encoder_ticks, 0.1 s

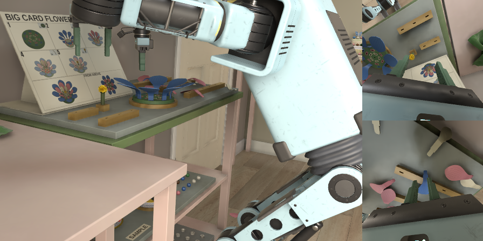R joints 133 21 -112 54 110 -84 -10, 666 -226 891, -3 -1 -100, 63 -77 -1, 24. L joints 133 56 -83 107 -79 104 -165, 485 291 992, 0 0 -100, 61 79 0, 67. Torso joints 344. Base. Camera -219 1121 1085, 44 -86 -25, -88 -47 5
3563,2291,771,2662,3294,1090,1932,24,3560,2681,1104,3262,1151,3229,174,67,344,0,0,2048

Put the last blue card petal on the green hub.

3548,2275,769,2627,3291,1095,1977,24,3559,2681,1103,3263,1151,3229,174,67,344,0,0,2048
